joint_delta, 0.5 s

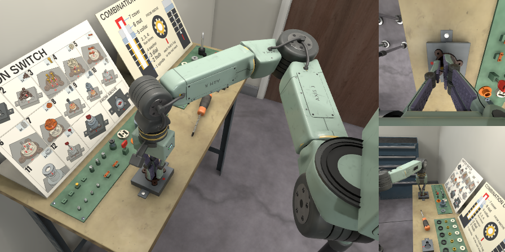R joints 69 103 -83 127 -76 87 -32, 603 -27 860, 0 0 -100, 100 1 0, 5. Torso joints 611. Base. Camera 359 332 1457, 28 -65 -71, -90 -43 4

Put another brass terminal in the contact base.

R500501502500502501500515 B500500500
